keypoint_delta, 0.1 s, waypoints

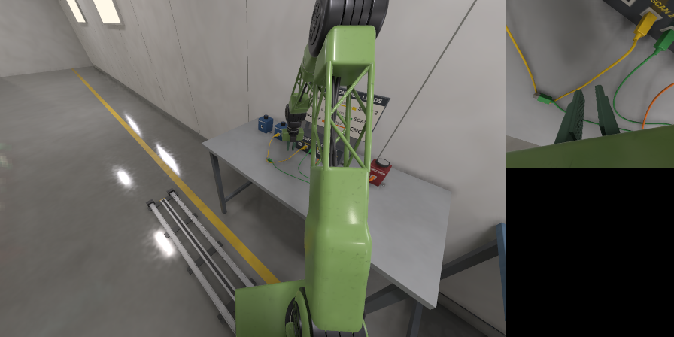R 223 580 825, 5 99 9, 100 -5 -3, 20. Base. Head -7 41. Camera 654, 0 66 75, 100 0 0

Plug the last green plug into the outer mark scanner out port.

R489499495461494486460506500 B500500500 E498500
